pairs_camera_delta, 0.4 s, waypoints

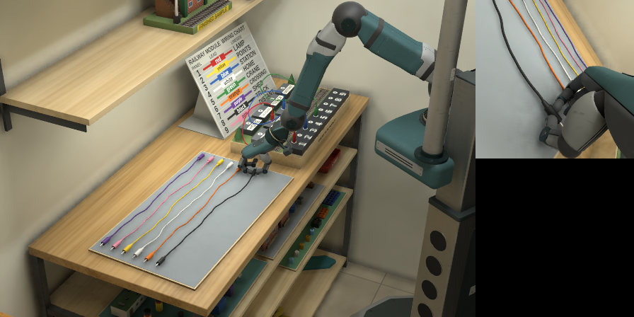R 50 49 2373, 0 81 59, -99 -6 8, 2, tips 18 33 106, 18 57 108, 6 43 71. Base. Camera 2102, 0 -85 -52

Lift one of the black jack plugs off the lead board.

position x=-2 y=-2 z=+3 rotation rx=+19.9 ry=-21.4 rz=-10.6 grip=-2 thumb thumb_x=+0 thumb_y=+1 thumb_z=+0 index index_x=+0 index_y=-1 index_z=+0 middle middle_x=+0 middle_y=+0 middle_z=+0 | base forward=+0 left=+0 turn_left=+0.0
